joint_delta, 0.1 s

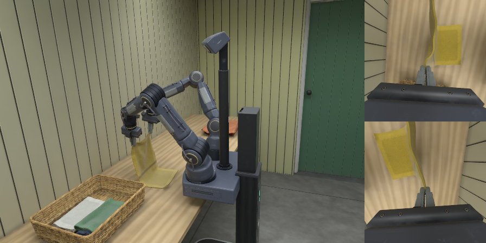R joints 0 29 24 93 -37 64 -53, 504 -133 1076, 15 0 -99, 99 0 15, 2. L joints -5 29 15 94 -18 52 -65, 501 80 1068, 14 -26 -95, -99 0 -15, 3. Torso joints 570. Base. Camera -350 1312 1612, 38 -88 -28, -92 -38 -5

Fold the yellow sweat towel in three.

R499544486474477478501498 L503544489474486478498501 B500500500
